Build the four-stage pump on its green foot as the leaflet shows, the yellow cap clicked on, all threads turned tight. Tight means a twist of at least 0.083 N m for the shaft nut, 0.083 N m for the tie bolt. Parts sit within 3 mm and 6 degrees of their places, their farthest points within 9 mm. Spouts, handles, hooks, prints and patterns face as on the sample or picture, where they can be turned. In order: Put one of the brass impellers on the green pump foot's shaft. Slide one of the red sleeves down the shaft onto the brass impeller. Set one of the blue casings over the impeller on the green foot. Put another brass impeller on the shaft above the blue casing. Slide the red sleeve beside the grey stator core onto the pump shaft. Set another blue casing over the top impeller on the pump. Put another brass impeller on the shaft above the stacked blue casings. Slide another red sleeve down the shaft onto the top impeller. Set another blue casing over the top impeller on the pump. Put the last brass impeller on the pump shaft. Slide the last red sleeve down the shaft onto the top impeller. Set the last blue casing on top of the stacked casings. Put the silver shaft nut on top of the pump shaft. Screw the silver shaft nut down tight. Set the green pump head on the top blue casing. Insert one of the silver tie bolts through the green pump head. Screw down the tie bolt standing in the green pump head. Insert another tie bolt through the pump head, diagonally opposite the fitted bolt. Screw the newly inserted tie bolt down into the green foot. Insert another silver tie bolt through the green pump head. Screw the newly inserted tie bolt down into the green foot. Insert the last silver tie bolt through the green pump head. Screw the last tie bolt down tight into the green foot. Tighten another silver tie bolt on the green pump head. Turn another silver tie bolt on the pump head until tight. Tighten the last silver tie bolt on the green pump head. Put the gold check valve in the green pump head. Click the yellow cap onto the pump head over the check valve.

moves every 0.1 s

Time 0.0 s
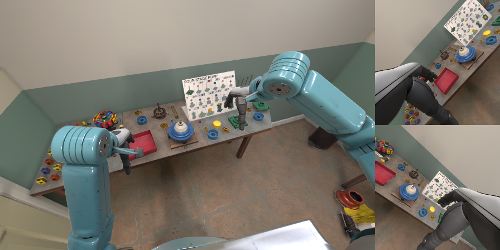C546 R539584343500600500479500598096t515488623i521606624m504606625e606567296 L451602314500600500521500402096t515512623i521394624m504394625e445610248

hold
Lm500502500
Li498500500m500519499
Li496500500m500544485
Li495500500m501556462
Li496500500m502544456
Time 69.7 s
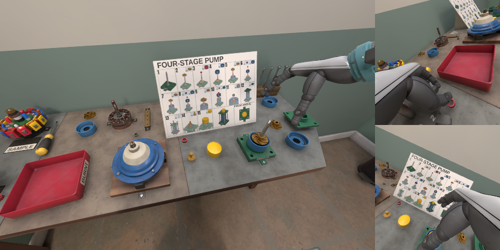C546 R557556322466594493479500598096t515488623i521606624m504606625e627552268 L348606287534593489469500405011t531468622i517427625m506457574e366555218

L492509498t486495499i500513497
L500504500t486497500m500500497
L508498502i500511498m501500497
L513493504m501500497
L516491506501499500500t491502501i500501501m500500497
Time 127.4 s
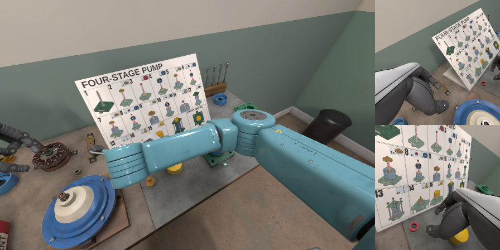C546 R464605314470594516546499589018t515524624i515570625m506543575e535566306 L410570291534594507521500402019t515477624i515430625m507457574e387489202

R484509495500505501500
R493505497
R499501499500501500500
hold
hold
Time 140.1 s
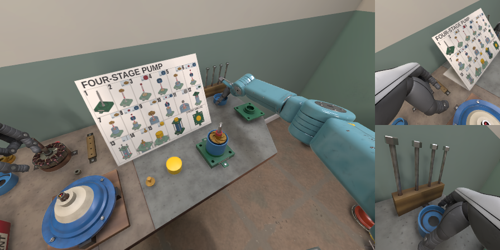C546 R544613412457586525550500586064t515493624i515599626m506543574e576560310 L410570291534594507521500402019t515477624i515430625m507457574e387489202

Rt500504500i500498500
Rt500504500
Rt500504500i500501499
Rt500504500
Rt500504500
Rt500504500i500508498
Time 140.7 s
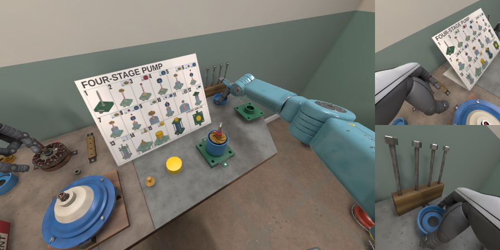C546 R544613412457586525550500586054t515500625i515593627m506543574e576560310 L410570291534594507521500402019t515477624i515430625m507457574e387489202

Rt500504500
hold
Rt500503500
Rt500503500
Rt500503500
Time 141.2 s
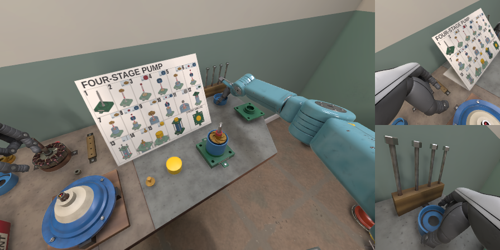C546 R544613412457586525550500586053t515504625i515601625m506543574e576560310 L410570291534594507521500402019t515477624i515430625m507457574e387489202

Rt500503500
Rt500503500
Rt500503500
Rt500503500
Rt500503500
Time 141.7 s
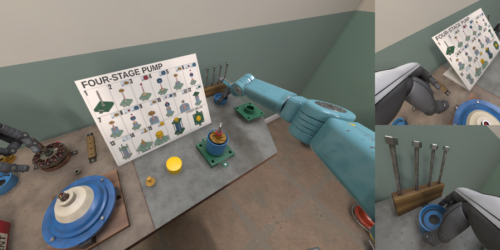C546 R544613412457586525550500586049t515508625i515601625m506543574e576560310 L410570291534594507521500402019t515477624i515430625m507457574e387489202

Rt500503500
Rt500503500
hold
Rt500503500
Rt500501500i500498501
Rt500507500i500492502m500500498
Rt501512499i501486503m500500497
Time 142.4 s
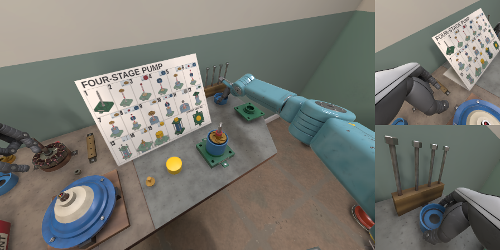C546 R544613412457586525550500586045t515511625i515599626m506543573e576560310 L410570291534594507521500402019t515477624i515430625m507457574e387489202

Rt501515499i500485503
Rt501515498m500500497
Rm500500497
Rm500500497
Rm500500497
R500500500
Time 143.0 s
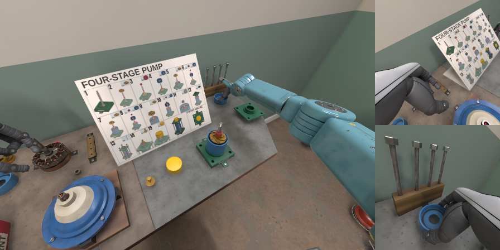C546 R544613412457586526550500586044t515511625i515597626m506544568e576560310 L410570291534594507521500402019t515477624i515430625m507457574e387489202

R500495500t501516498m500500497
R500487500
R498477495500497500500m500500497
R496471485500493500500
R495470474500490500500e538486489
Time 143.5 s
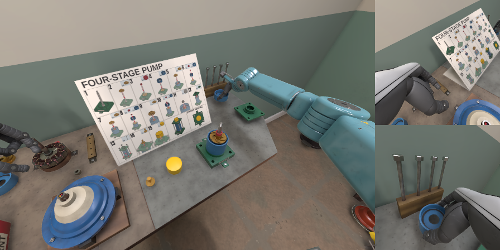C546 R543605409456587524547500589044t515511624i515597626m506544564e583557309 L410570291534594507521500402019t515477624i515430625m507457574e387489202

R493471464500486500500m500501498
R491472458499484500500
R490472457499483500500
R490472457499482501500
R490472457499482501500
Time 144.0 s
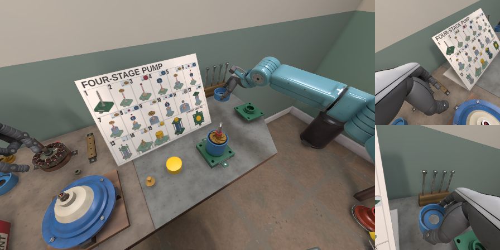C546 R539590388451587511521500598044t515511624i515597626m506545563e602551301 L410570291534594507521500402019t515477624i515430625m507457574e387489202

R490472457500483500500
R490472457500483500500e521486484
R490472456499482501500
R490473456499482500500
R489475456499482500500
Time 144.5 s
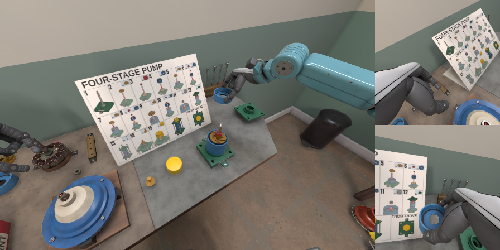C546 R534576365450587496491500600044t515511624i515597626m506545562e613545292 L410571291534594507521500402019t515477624i515430625m507457574e387489202

R489476455500482500500
R489480455500483501500
R489484457499484501500
R490490460499485500500
R491496464499487500500
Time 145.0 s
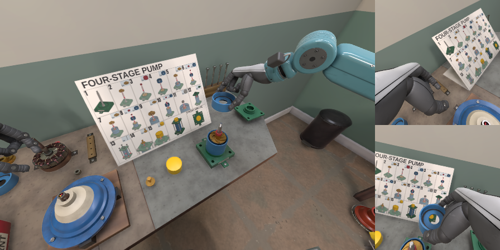C546 R529567341454587482463499593044t515511624i515597626m506545562e618543286 L410571291534594507521500402019t515477624i515430625m507457574e387489202

R492502469499489500500
R494507476500491501500
R496510484500494501500
R498511492t500516499i501489502
R499509498
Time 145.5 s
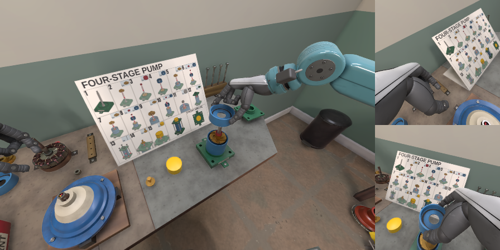C546 R526570330456586476451499587045t515511624i515597626m506545562e621544283 L410571291534594507521500402019t515477624i515430625m507457574e387489202

hold
R500501500
hold
hold
R502501498
R503503497
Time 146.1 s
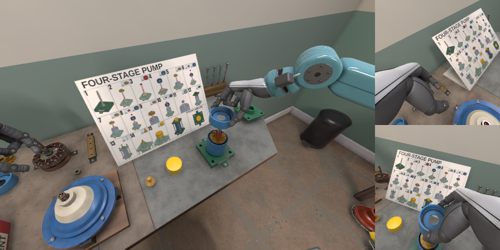C546 R526572330456586476451499587045t514510625i516596627m506545562e621544283 L410571291534594507521500402019t515477624i515430625m507457574e387489202

R503505498
R501507499
R500510500t502518498i499491501
R500513500
R501516500e501500498
